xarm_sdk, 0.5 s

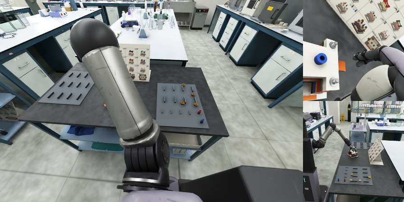R 288 -571 116, -1 0 -100, -8 -100 0, 81, tips 13 -9 104, 20 89 105, 5 85 105, -8 34 55. Base. Head -86 49. Camera 56 -80 604, 5 -66 -75, -100 -7 0
arm.set_servo_cartesian([287.8, -571.4, 116.3, -180.0, 0.5, -4.5])
arm.set_gripper_position(850)
arm.move_thumb(13.3, -9.5, 103.5)
arm.move_index(19.7, 88.6, 104.5)
arm.move_middle(4.8, 84.9, 105.3)
arm.move_ring(-8.2, 34.0, 55.3)
base.move(0.0, 0.0, 0.0)
head.move(-85.9, 48.8)

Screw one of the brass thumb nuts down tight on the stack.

arm.set_servo_cartesian([245.2, -573.6, 118.4, -179.9, 0.5, -7.9])
arm.set_gripper_position(670)
arm.move_thumb(12.8, 5.7, 104.1)
arm.move_index(19.9, 77.3, 105.4)
arm.move_middle(5.3, 78.1, 105.1)
arm.move_ring(-8.2, 34.0, 55.4)
base.move(-0.2, 0.0, 0.0)
head.move(-85.8, 48.8)
